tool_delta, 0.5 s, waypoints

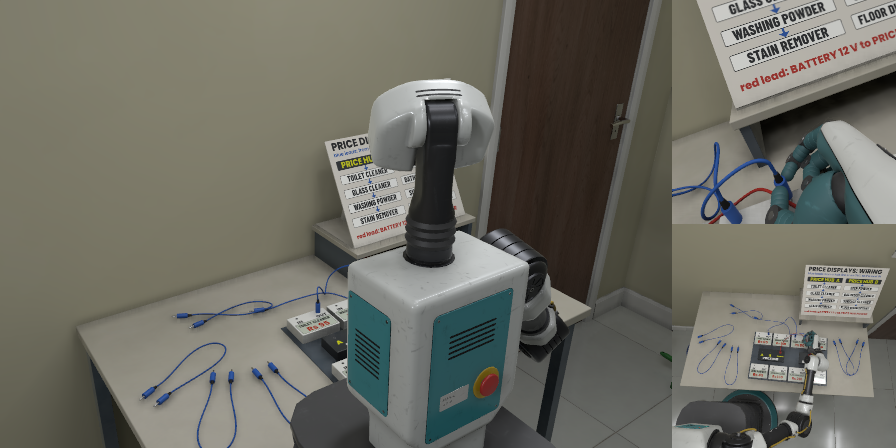R 158 847 1472, -82 58 3, -4 -10 99, 1, tips 20 35 107, 18 57 108, 6 45 63, -10 43 56, -22 42 51. Base. Camera 899, 1 42 91, 100 -2 0

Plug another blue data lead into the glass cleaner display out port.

R495499499500475501499t502527480i506476481m500500500r500500500l500500500
